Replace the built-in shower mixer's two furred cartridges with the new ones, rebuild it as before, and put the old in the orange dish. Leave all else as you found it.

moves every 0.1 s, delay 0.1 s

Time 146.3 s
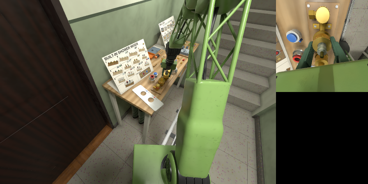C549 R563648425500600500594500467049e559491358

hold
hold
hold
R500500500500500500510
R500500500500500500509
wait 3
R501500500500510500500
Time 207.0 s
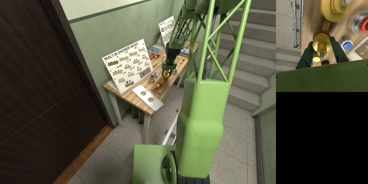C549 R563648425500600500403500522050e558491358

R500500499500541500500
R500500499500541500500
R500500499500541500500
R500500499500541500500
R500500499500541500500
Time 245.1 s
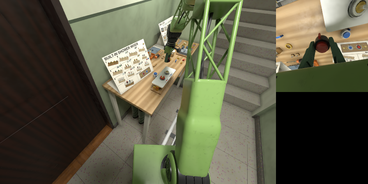C549 R566627450500600501442501418041e559492359

R481476444
R480485441
R480493439
R480500439
R482510448
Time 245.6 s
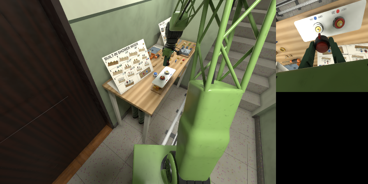C549 R555620419500600501442501419041e553477335

R487519460
R492522476
R496518489
R499512498
R500506500
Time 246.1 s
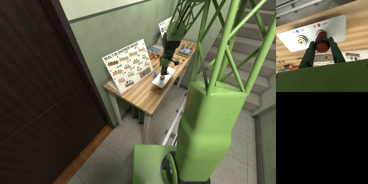C549 R551629408500600500442500419041e551476333

hold
hold
hold
R500501500
R500502500
R501503500
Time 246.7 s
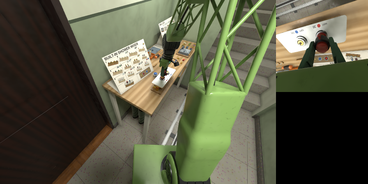C549 R551629408500600500442500419041e551477334

R501504500
R500505500
R499505501
R500505501
R500506500
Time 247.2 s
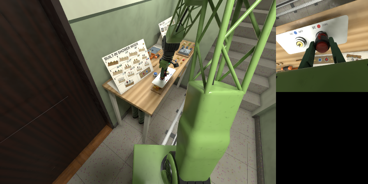C549 R552632408500600500442500419041e551478336

R500506500
R500505500
R500505500
R500505500
R500506500
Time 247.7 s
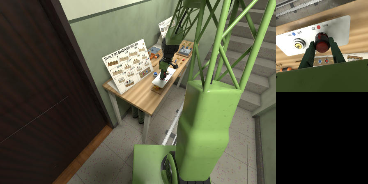C549 R552635408500600500442500419041e551479338

R500505500
R500506500
R500508500
R500509500
hold
R500500501
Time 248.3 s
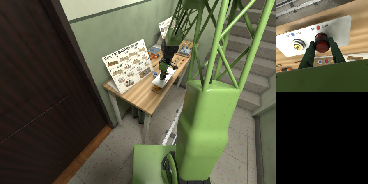C548 R551636408500600500442500419041e551479339

hold
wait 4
R500500500
hold
hold
hold
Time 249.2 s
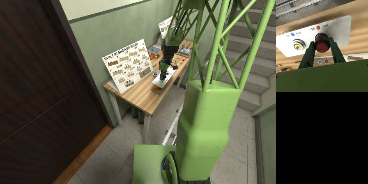C549 R551636408500600500442500419041e551479339

R500500500500500500517
hold
hold
hold
hold
R500495500
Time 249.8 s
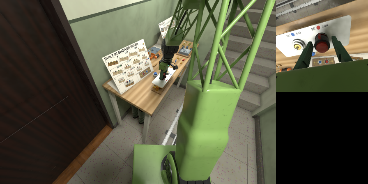C549 R551636408500600500442500419058e551479339

R500488500
R500479500
R500474501
R497478515500505500500
R491489534499513500500
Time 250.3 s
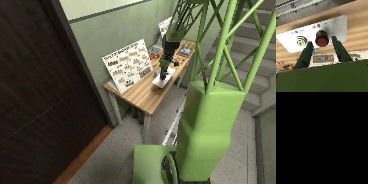C549 R551626408500600500441500419058e551476333

R487510549499522500500
R486528552500530500500
R487541549501534500500
R489546542501535500500
R493542529501530500500
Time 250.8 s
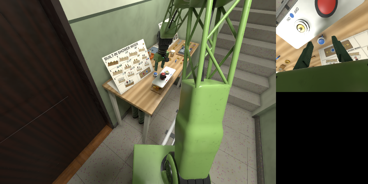C549 R545637433500600500410500456058e548490357

R496535517501523500500
R498521507501514500500
R499508502
R500501500500501501500
hold
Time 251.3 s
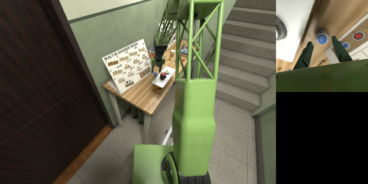C549 R543649439500600500401500484058e547497366

R500500500500500500500
hold
R500500500
hold
hold
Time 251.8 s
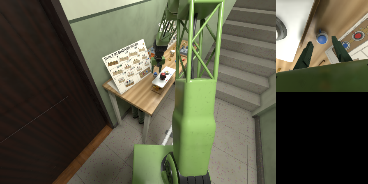C549 R544649439500600500401500484058e547497366

R500512500
R500524500
R500528501
R500521500
R500512500
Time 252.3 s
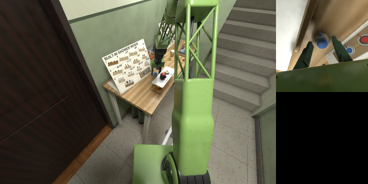C549 R544657439500600500401500484058e547501371

hold
hold
hold
R500500500500500500460
R500500500500500500460
R500500500500500500460
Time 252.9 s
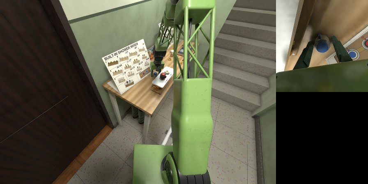C549 R544660439500600500401500484056e546502373

R500500500500500500460
R500500500500500500460
hold
hold
R500495500
R500489500500499500500
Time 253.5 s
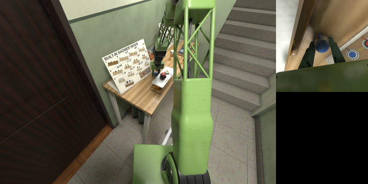C549 R544660439500600500401500484041e547502372

R500477499500494500500
R501467498500488500500
R505455496500482500500
R509450494500477500500
R515448490500474500500
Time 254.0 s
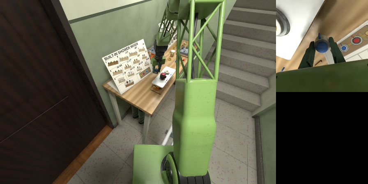C549 R545643438500600500407500464041e548492360

R521452485500474500500
R529462479499474500500
R534474476499474500500
R532492478500479500500
R525508483500485499500
